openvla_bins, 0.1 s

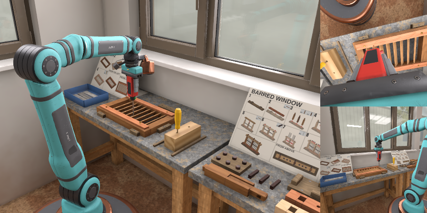R -140 -92 1574, 0 91 41, -71 -29 64, 42. Camera 797, -1 -91 -41

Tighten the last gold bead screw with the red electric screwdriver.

131 133 126 128 128 128 74
